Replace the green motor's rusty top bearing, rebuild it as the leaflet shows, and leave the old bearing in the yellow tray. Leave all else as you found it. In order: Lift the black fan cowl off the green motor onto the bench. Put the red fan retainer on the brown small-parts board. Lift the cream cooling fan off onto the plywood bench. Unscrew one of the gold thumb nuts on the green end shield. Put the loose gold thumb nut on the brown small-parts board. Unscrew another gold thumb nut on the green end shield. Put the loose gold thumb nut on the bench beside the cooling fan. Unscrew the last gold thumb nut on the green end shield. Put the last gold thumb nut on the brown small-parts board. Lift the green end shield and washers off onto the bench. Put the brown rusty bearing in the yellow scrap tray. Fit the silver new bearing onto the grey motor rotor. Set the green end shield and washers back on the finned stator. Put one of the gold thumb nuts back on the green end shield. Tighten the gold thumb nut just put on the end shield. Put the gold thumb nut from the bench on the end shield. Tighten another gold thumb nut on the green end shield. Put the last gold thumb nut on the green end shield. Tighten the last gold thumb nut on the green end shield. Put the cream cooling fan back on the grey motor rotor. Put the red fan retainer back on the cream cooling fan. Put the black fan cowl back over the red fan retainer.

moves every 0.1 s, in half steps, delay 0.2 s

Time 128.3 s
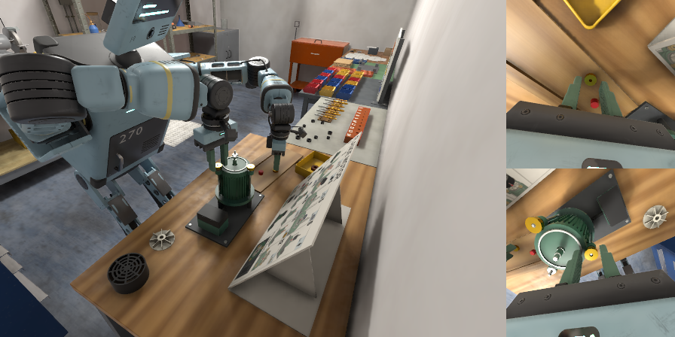C535 R478603394500600501430501429032e419534347 L528636446500600500490500400032e509566520

R485502468 L500520500500496500500
R472502473
R466502488499500502500
R469500507
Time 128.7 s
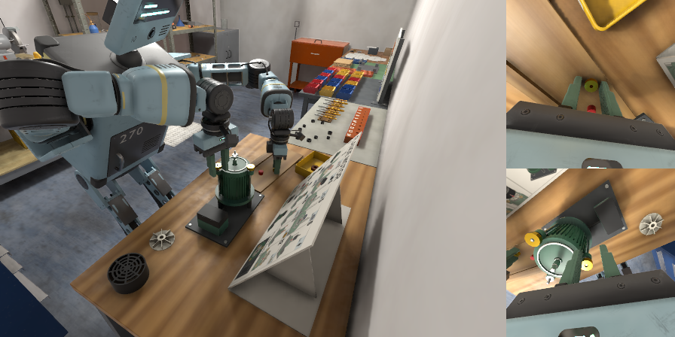C535 R478603388501600501429501429032e416535343 L528641447500600500503500400032e509568519

R471500523
R474500531e497486507
R483500532
R497500533
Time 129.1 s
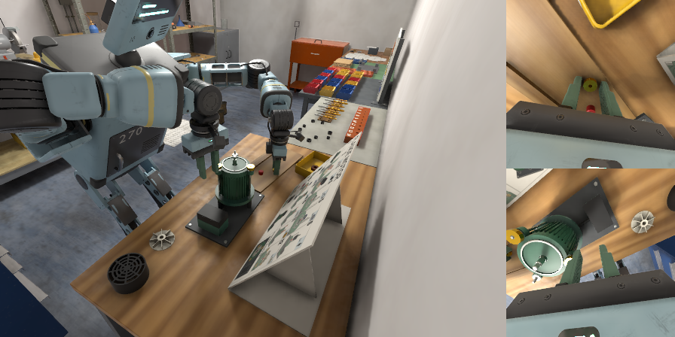C535 R472604387500600500429501430031e412535341 L527641446500600500503500400032e509568519

R514500534
R529500529
R537500515
R538500492
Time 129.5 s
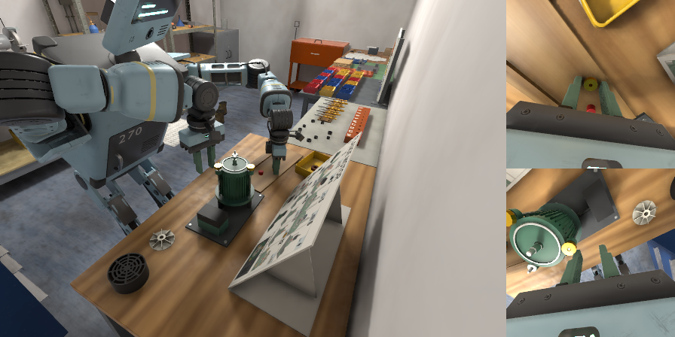C535 R469604393499600500429500429031e414533344 L527641446500600500503500400032e509568519

R534500475
R526500469
R517500470
R502498468
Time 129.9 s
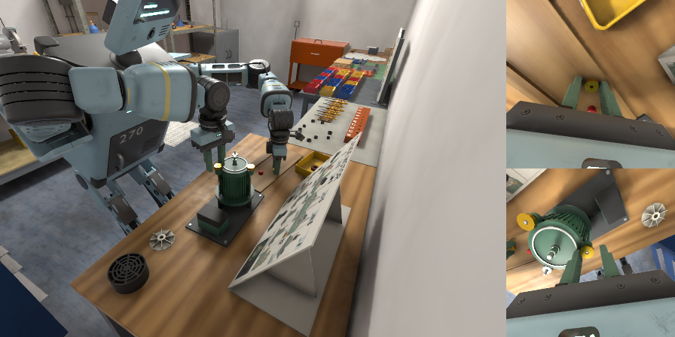C535 R477604394500600501430500429032e418535346 L528641447500600500503500400032e509568519

R485498468
R472498473e476492484
R466498488
R469498507
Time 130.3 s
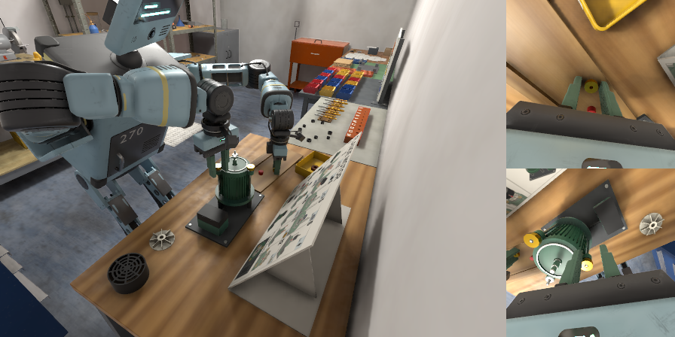C535 R478604388500600501429501430032e416536343 L528641446500600500503500400032e509568519

R471498523
R474498531
R484498532 L500500500
R499500534
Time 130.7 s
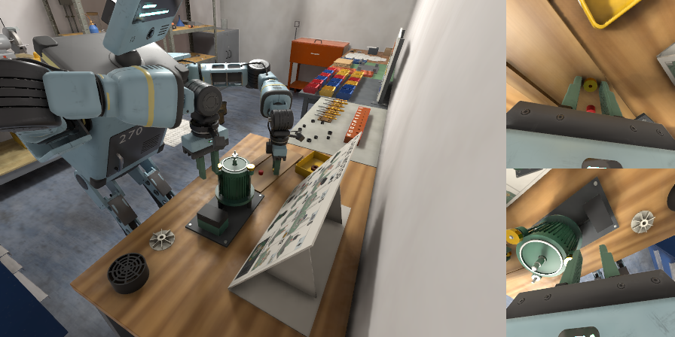C535 R471604387500600500429500430031e412534341 L528641446500600500503500400032e509568519

R514500534
R530500527
R539500516
R544500499e519502517
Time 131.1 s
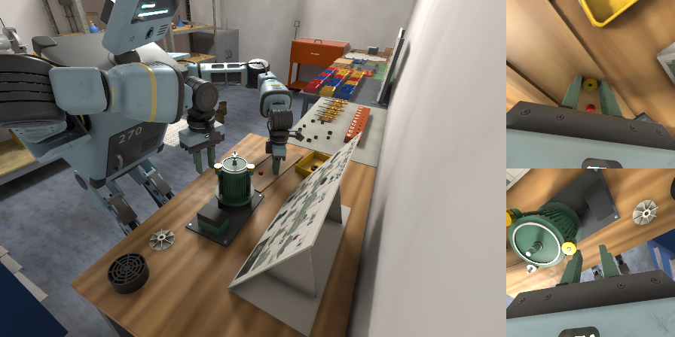C535 R469604393499600500429500429031e414533343 L527641446500600500503500400032e509568519

R538500487
R518500492
hold
hold
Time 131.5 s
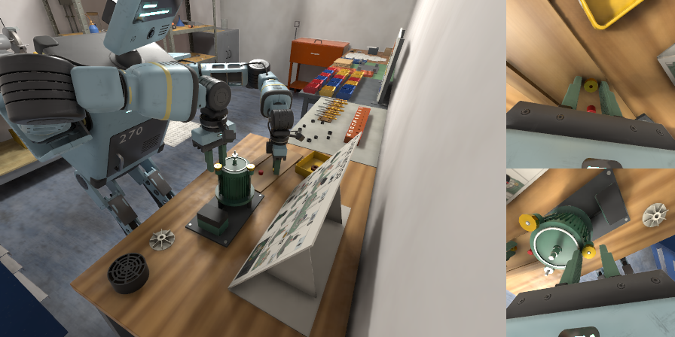C535 R477604394500600501429500429032e419534347 L528641446500600500503500400032e509568519

hold
R501500498500500500483
hold
R500500500
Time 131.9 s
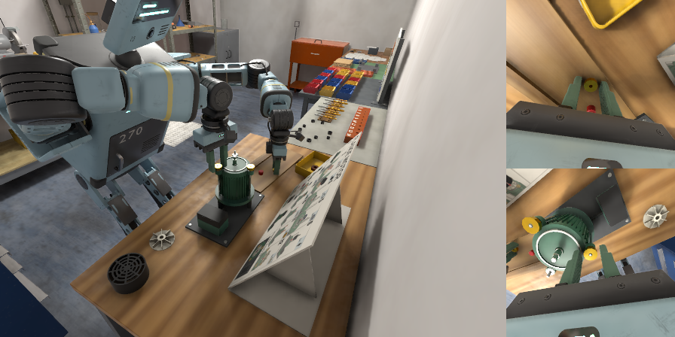C535 R478604394500600501429500429032e419534347 L528641446500600500503500400032e509568519

hold
R500500500500518500500
R500500500500560500500
R500500500500596500490e496474516
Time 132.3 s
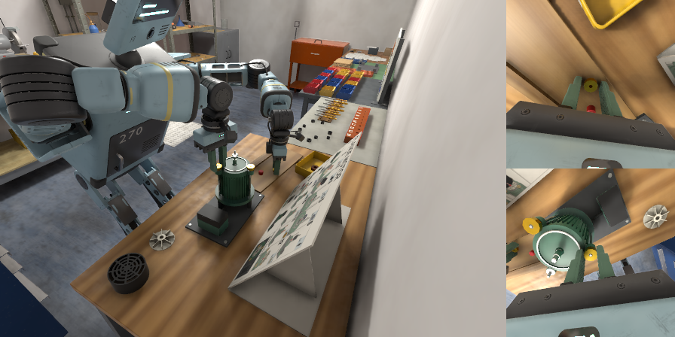C535 R478604394500600501429501429022e419534347 L528641446500600500503500400032e509568519

R500500500500608500500
R500500500500610500500e495468522
R502500501500610500500
R502500501500600500500e495470524
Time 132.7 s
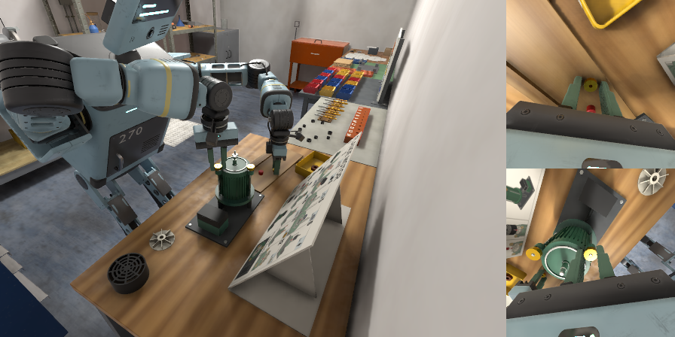C535 R478604394501600500402501483022e418530349 L528641446500600500503500400032e509568519

R502500501500572500500
R502500501500548500500
R502500501500538500500
R502500501500536500500
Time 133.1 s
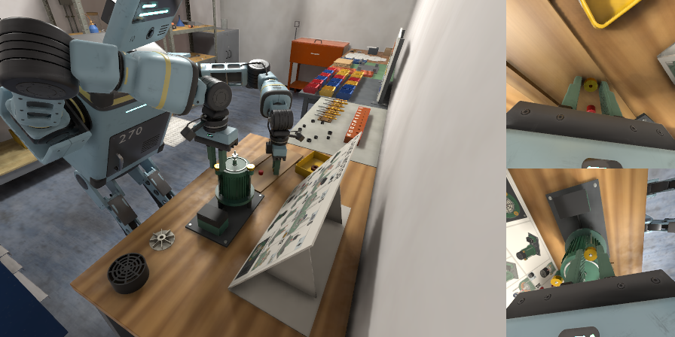C535 R477604394500600500414501550022e417524354 L527641446500600500503500400032e509568519

R502500501500536500500
R502500501500538500500e498486514
R500500500500496500500
R500500500500480500500
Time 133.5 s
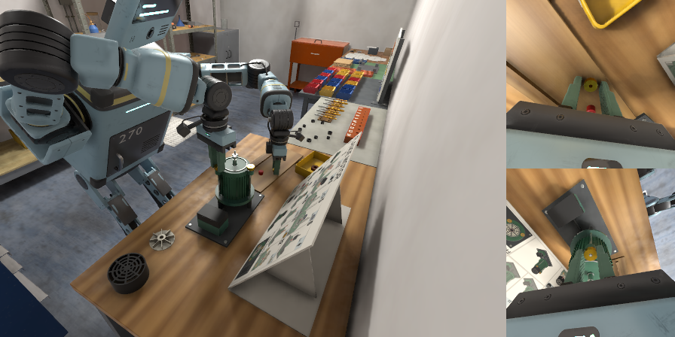C535 R477604394500600499431501572022e417522356 L527641446500600500503500400032e509568519

hold
hold
hold
R500500500500518500500e503512488
R500500500500534500500e503520482
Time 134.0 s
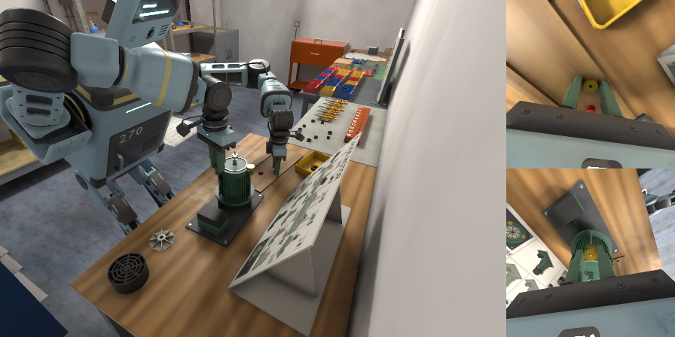C535 R477604394500600499430501571022e417522356 L528641446500600500503500400032e509568519

R500500500500528500500
hold
hold
hold
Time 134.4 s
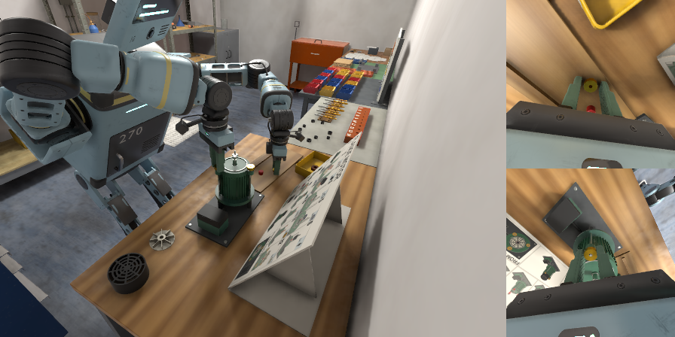C535 R477604394500600499442501581022e417524354 L528641446500600500503500400032e509568519

R500500500500502500527 L500500500500500500486
hold
hold
L500500500500500500493
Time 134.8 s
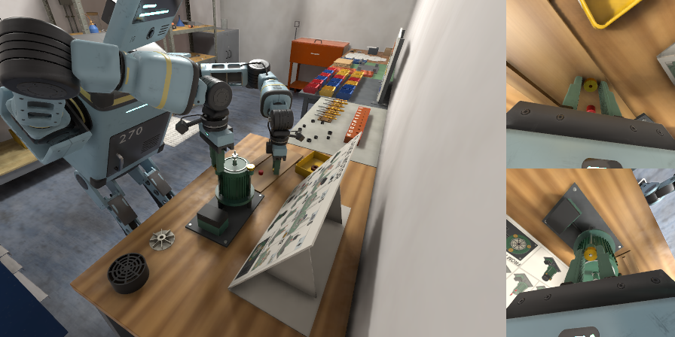C535 R477604394500600499443501582027e417524354 L528641446500600500503500400023e509568519

R500498500 L500498500
R500482500e498508488 L500484500
R498464499500498500500e493512480 L500462500
R492444494500490500500e487514473 L500430500500494500500
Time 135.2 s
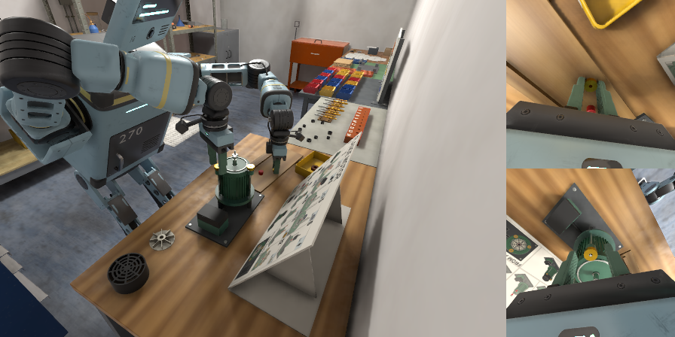C535 R477604394500600499443501582049e417524354 L528641446500600500503500400022e509568519

R480436485500476500500e479520461 L500402500500486500500
R455454462500450500500e460528440 L500382500500472500500
R430480439500424500500e436532426 L499372497500460500500
R413494423500412500500e416532422 L490370492501454503500
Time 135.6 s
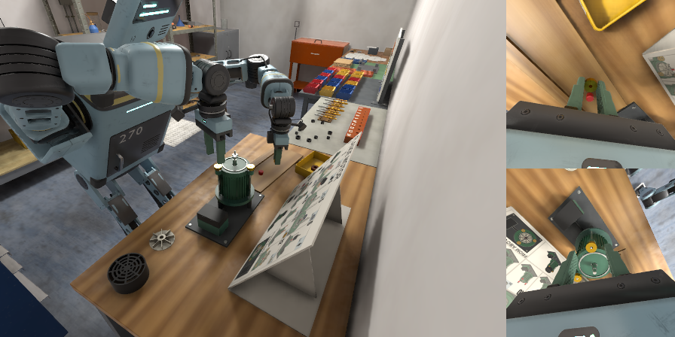C535 R476593393501600499436501577049e414527348 L528627446500600500508500400022e508561521

R406502420499410502500e405536426 L477378482501454503500
R406514420499410502500e401548431 L453398463502454501500
R411530422499410502500e400556439 L428426444502454501500
R426562433499410502500e412560451 L409458428500454500500
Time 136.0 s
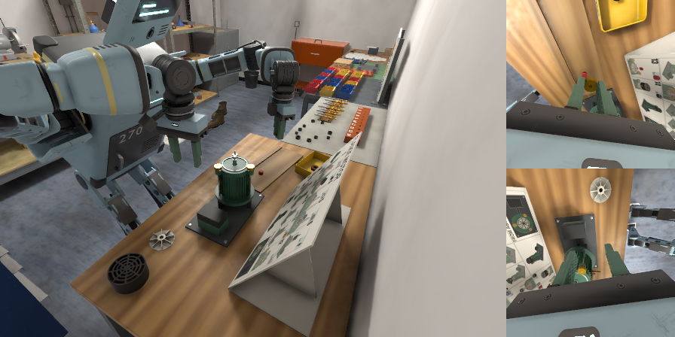C535 R458590378501600500403501526049e397535331 L525599444500600500540500408022e505549519

R443592448499408502500 L399484419499454502500
R468612472499408502500 L399498419499454502500
R488622488499410502500e495558485 L407502427499454502500
R497624497499420502500e510548491 L426520443499458502500
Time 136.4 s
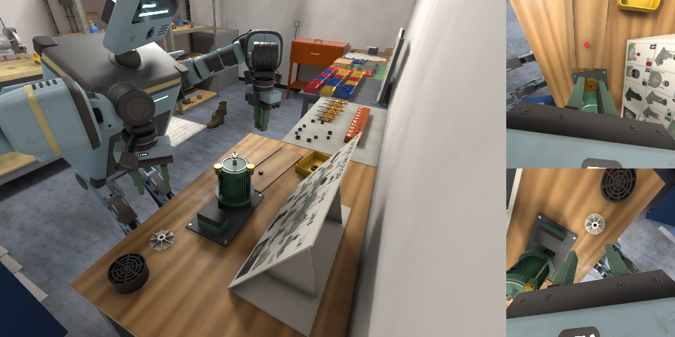C535 R441603364501600500409501459049e378548320 L507588430501600500569500427022e503539507

R500614500500434500500 L453540463499468502500
R502590501500458500500 L477546482499482502500
R502560501498484499500 L493540495
R500528500 L500522500
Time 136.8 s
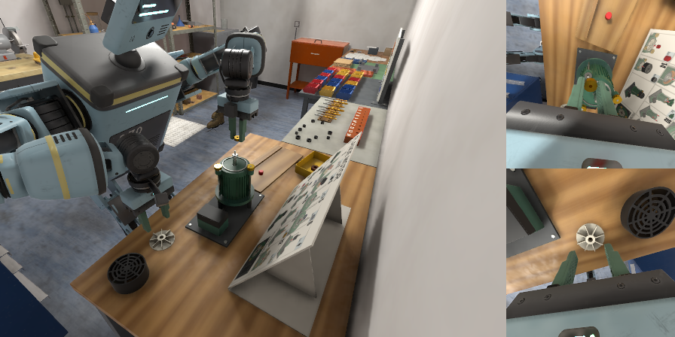C535 R440629362500600500448500414049e379561317 L491593417500600500587500451022e500536494

hold
R500500500
hold
R500500500500500500532
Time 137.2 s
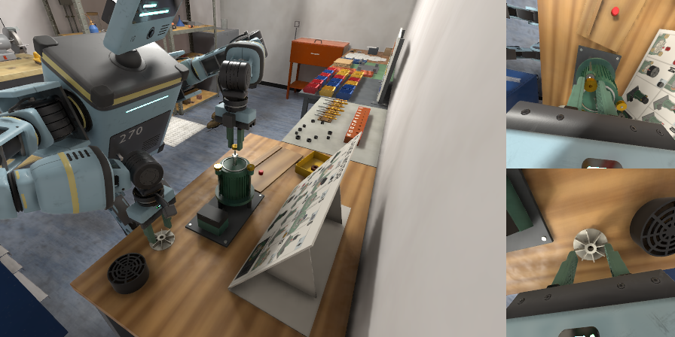C535 R440637362500600500455500411049e381564317 L490598417500600500588500453022e501539493

hold
hold
hold
hold
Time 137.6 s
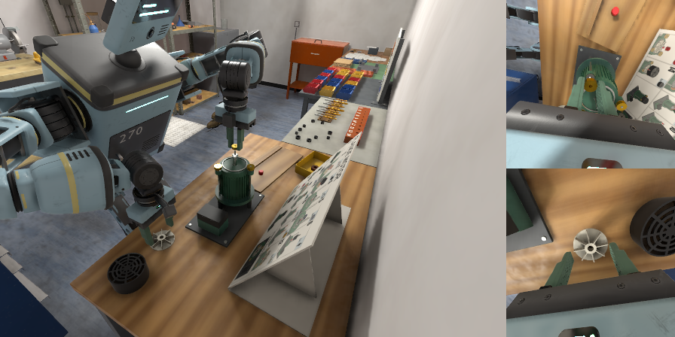C535 R440637362500600500455500411071e381564317 L490598417500600500588500453022e501539493

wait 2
L500508500
L500518500
L500522500
L500520500500506500500
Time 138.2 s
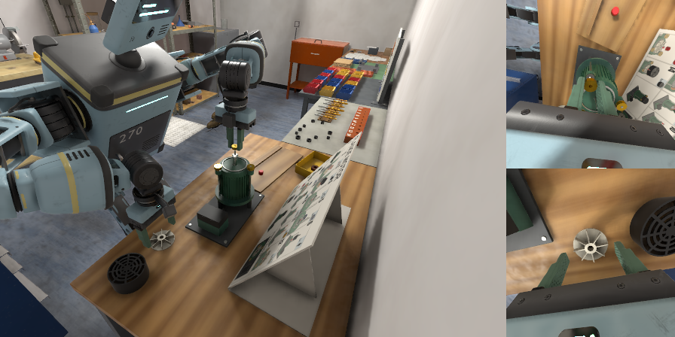C535 R440637362500600500455500411081e381564317 L490599417500600500588500453022e501539493

L500512500500546500500
L502504501499588497500e506516500
L502504501499606497500
L502504501499602497500
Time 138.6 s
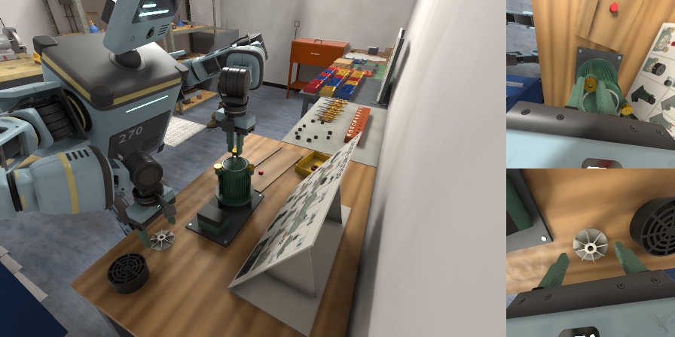C535 R440637362500600500455500411081e380564317 L489602416500600500581500441022e502542493

L502504501498564499500
L502504501500524500500
hold
hold
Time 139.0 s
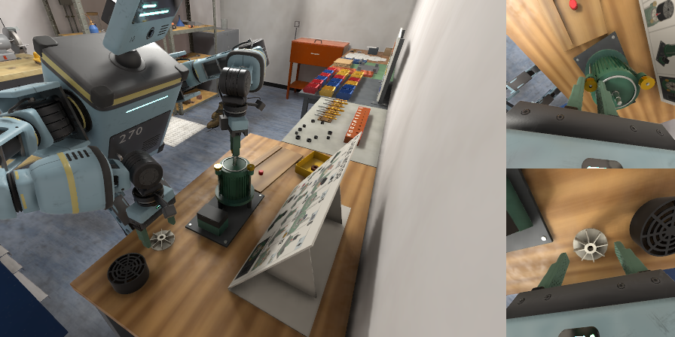C535 R440637362500600500455500411081e380564317 L489602416500600500528500404022e503545493

L500500500
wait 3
L500500500500500500510
hold
hold
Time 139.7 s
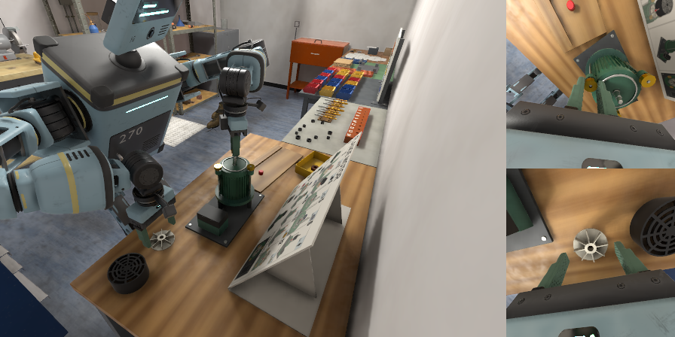C535 R440637362500600500455500411081e380564317 L489602416500600500526500403022e503545493

hold
hold
R500512500 L488502504
R500524500502502501500 L474502506
R500530500 L470500514
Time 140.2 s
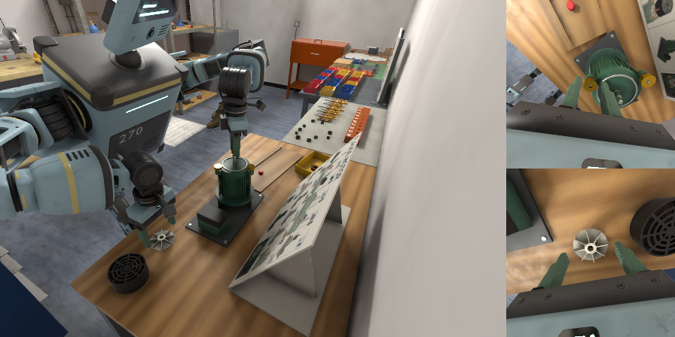C535 R440637362500600500455500411081e380564317 L489602416500600500526500403032e503545493

R499528502 L476500522
R499518502 L485500535
L499500539
L517500531
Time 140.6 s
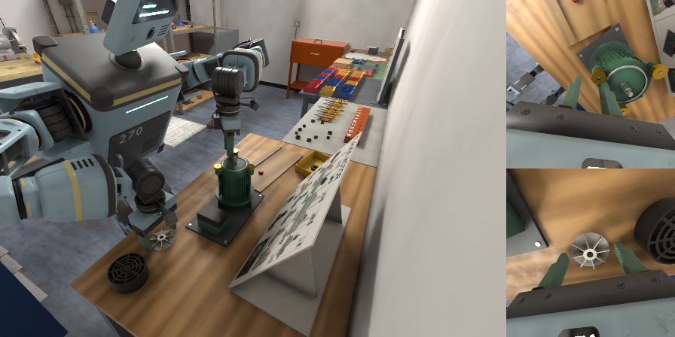C535 R440643362500600501454501411081e381567317 L484603418500600499525499403032e503545494

L531500519
L539500510
L540500503
L534500492
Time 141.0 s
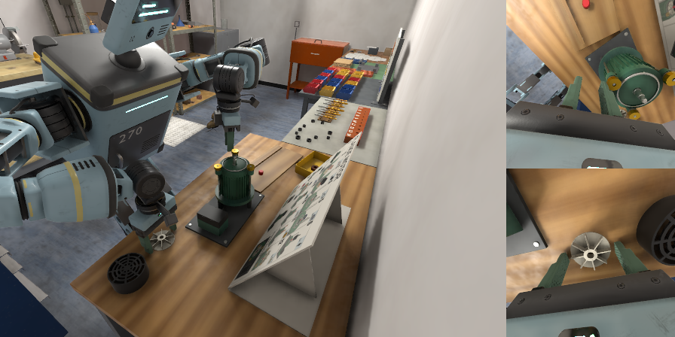C535 R440644362500600501454500411081e382568317 L485603425499600500525500403031e504545500

L529500477
L516500466
L501500461
L484500470
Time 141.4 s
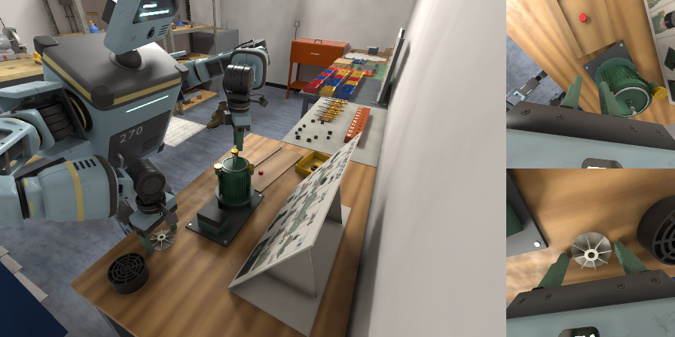C535 R440644363500600500454500411081e382568317 L492603425499600501526501403031e505546500

L468500478
L459500489
L463500495
L469500507
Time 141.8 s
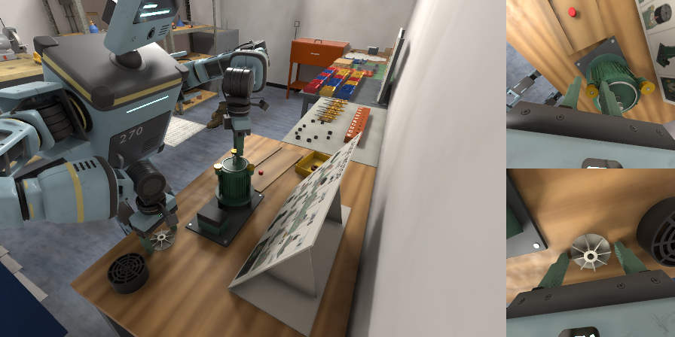C535 R440644362500600501454500411081e381568317 L491603418500600500526500403032e504546494

L474500522
L485500535
L501500539
R501500503 L516500530e503494529
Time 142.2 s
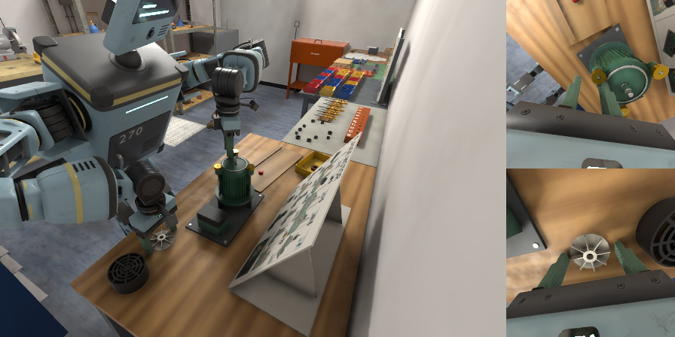C535 R440644362500600501454500411081e381568317 L484603418500600499525500403032e503545494

L531500519
L539500510
L540500503
L534500492
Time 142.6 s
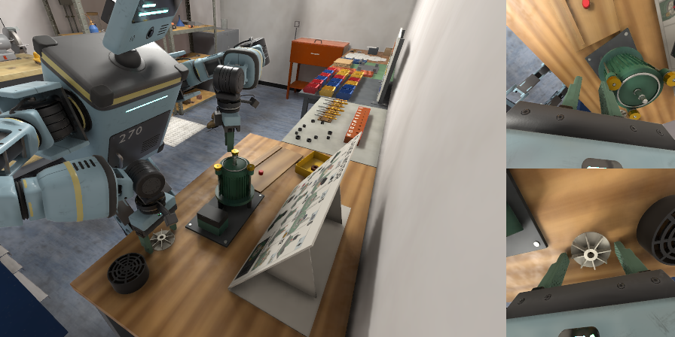C535 R440644363500600501454500411081e382568317 L485603425499600500525500403031e504545500

L529500477
L516500466
L501500461
L484500465
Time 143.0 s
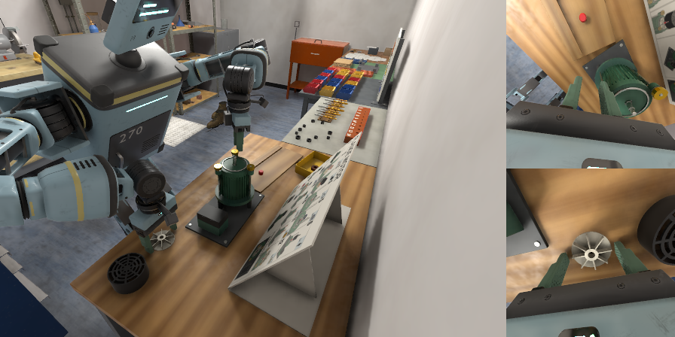C535 R440644363500600500454500411081e382568317 L492603424499600501526501403031e505546500

L471500471
L477500482
L494500493
hold
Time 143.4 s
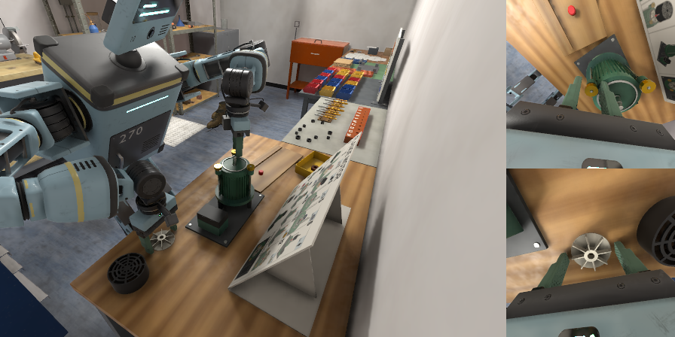C535 R440644362500600501454500411081e382568317 L490603417500600500526500403032e503546493

L500500500
L498500499500500500483
hold
hold
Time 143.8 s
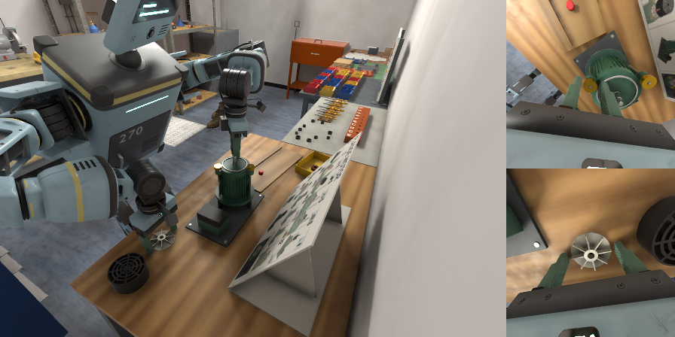C535 R440644362500600501454500411081e382568317 L490603416500600500526500403032e503546493

hold
L502500501498504499500
L502500501498538499500
L502500501499580497490
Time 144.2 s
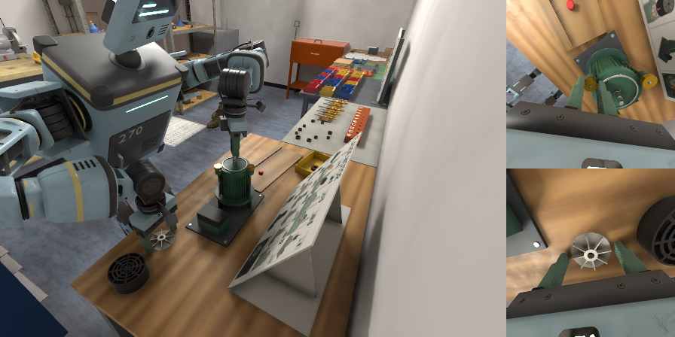C535 R440644362500600501454500411081e382568317 L489603416500600500526500403022e503546492

L502500501499604497500
L502500501498610499500
L502500501498610499500e504512502
L503500499498608499500
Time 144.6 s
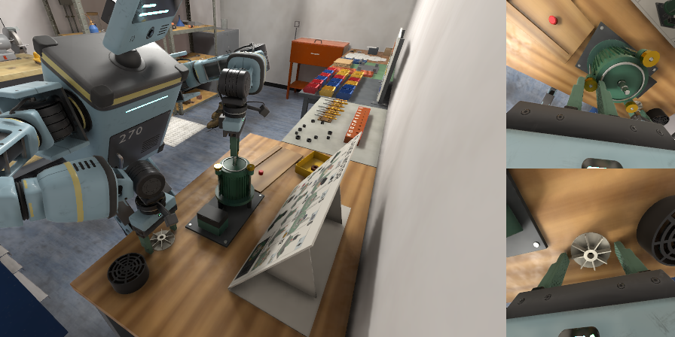C535 R440644362500600501454500411081e382568317 L489603416500600500476500403022e504549492

L503500499496586498500
L500500500500476500500
hold
hold
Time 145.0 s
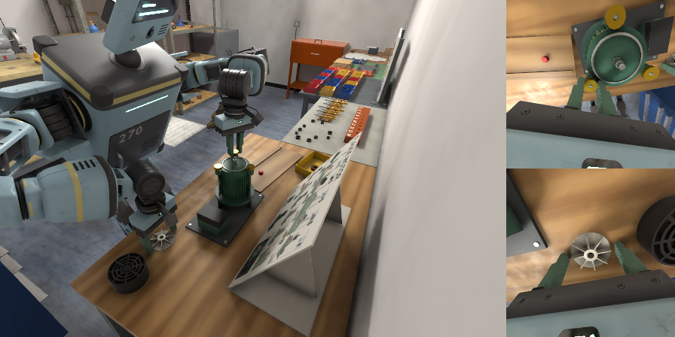C535 R440644362500600501454500411081e382568317 L489603416500600501416500445022e505552492

hold
hold
L500500500500518500500
L500500500500534500500
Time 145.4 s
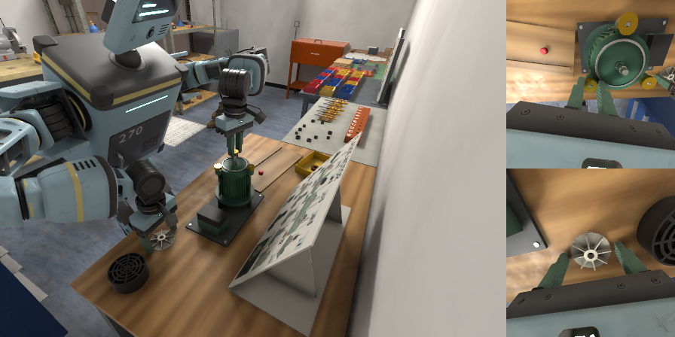C535 R440644362500600501454500411081e382568317 L489603416500600501431500428022e505551492

L500500500500528500500
hold
hold
R500500500500500500477 L500500500500504500513
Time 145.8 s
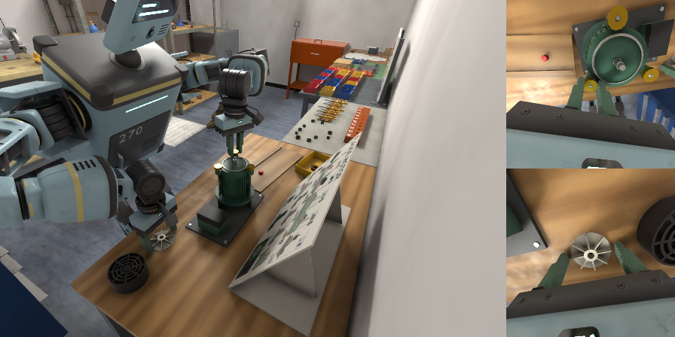C535 R440644362500600501454500411081e382568317 L489603416500600501421500439022e505552492

hold
hold
hold
R500498500 L500498500
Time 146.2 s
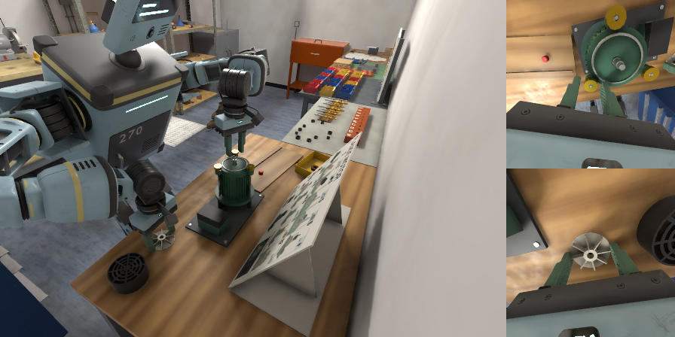C535 R440644362500600501454500411066e382568317 L489603416500600501420500440035e505552492

R500484500 L500484500
R500466500500500500490 L501466503
R500440500 L504448506500504500500
R499414502 L512438514500512500500
R501392503e488452504 L531452535500530500500e501480535
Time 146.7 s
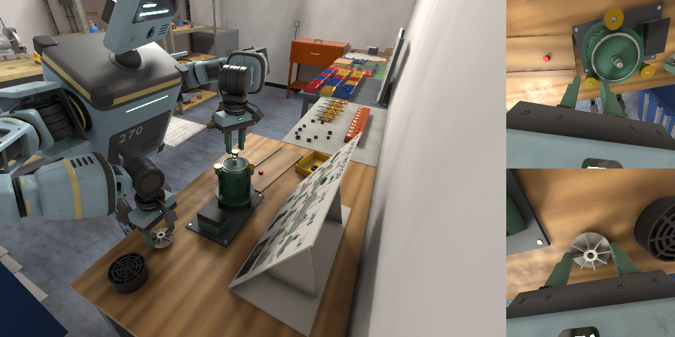C535 R440640362500600501454500411065e381566317 L489600417500600501420500441035e504550492

R504382506e496444509 L552476556498548499500
R515380515e511448511 L569494574498558499500
R529384525e530446517 L576502583501560498500
R547398537e556442527 L570514577501560498500
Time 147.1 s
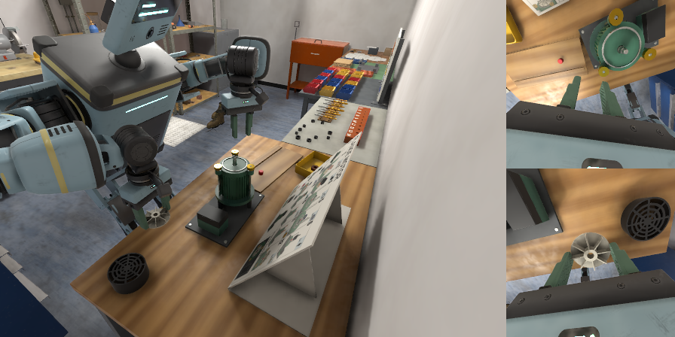C535 R440618363500600500454500411065e378557318 L496590424500600500409500459035e505547500

R564414550e575444538 L558536563500560500500
R578436563e591454546 L540566540500562500500
R589458572e598462556 L518594518501562498500
R593480573e598478560 L504610506501560498500
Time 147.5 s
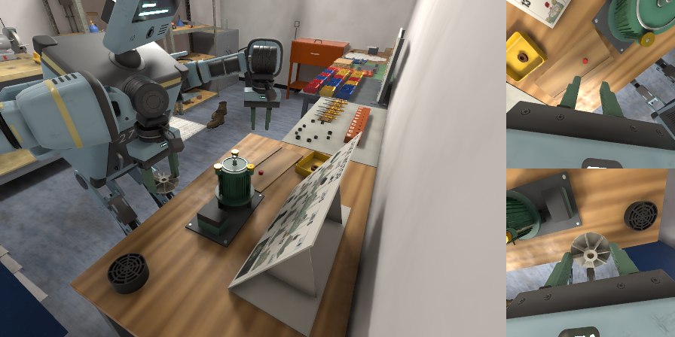C535 R450596370499600500454500411065e390545324 L510593440500600500400500503035e507553516

R597492575503500499500e598490567 L501616503500560500500
R596498577e593494573 L500612500498552499500
R593504573e586496579 L498604499498542499500
R580512563 L500580500500526500500
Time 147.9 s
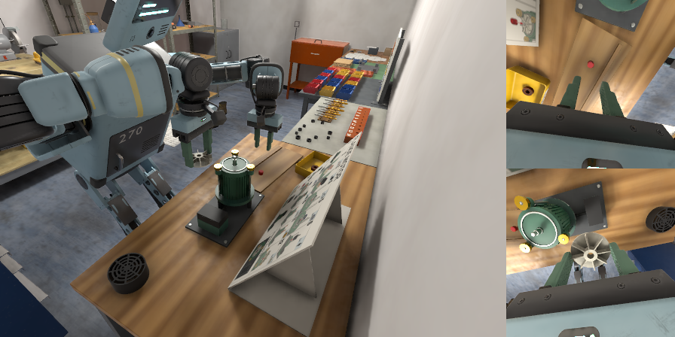C535 R470589386499600501454500411065e412539337 L513616442500600501412500548035e509565519

R564522550 L500554500
R539528527 L501526498
R516530509
R504518502 L498500499
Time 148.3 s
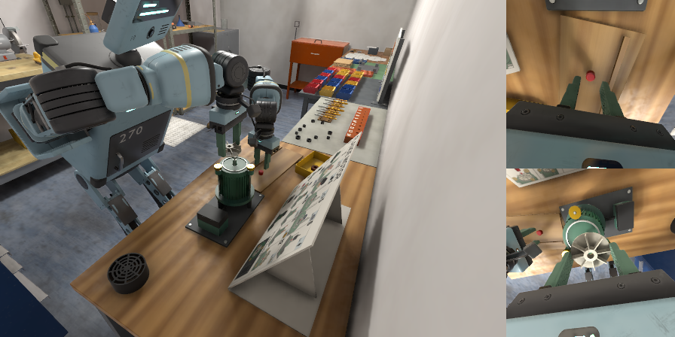C535 R487591400499600501454500411065e428540353 L513634442500600501424499565035e509574519

R501506498
hold
hold
R498508499 L500514500
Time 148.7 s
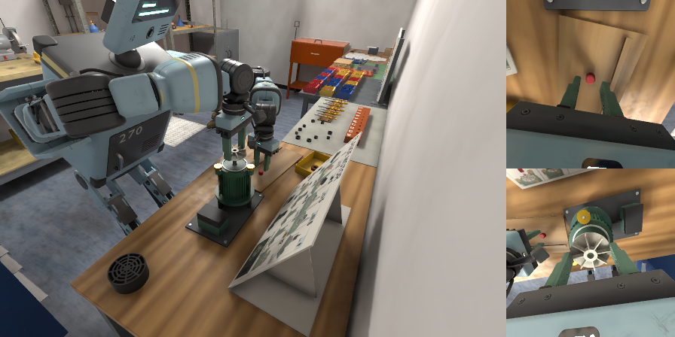C535 R490595401500600501454501411065e430542354 L513635442500600500424500565035e509574519

R498518499 L501528498
R501524498 L501532498
R501526498 L500526500
R501532498498500499500 L500516500
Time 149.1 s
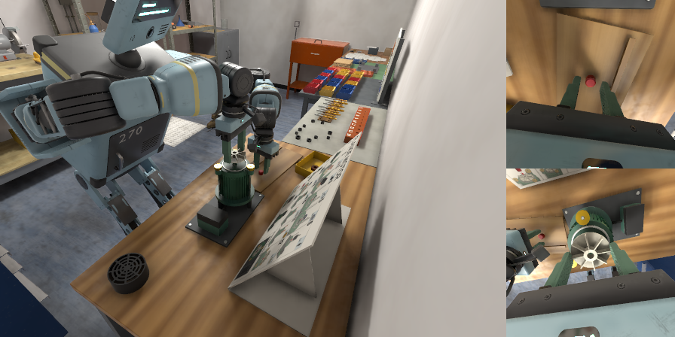C535 R489598401500600501454501411065e430543354 L513639442500600500424500565035e509576519

R501536498
R501536498
R501536498
R501536498
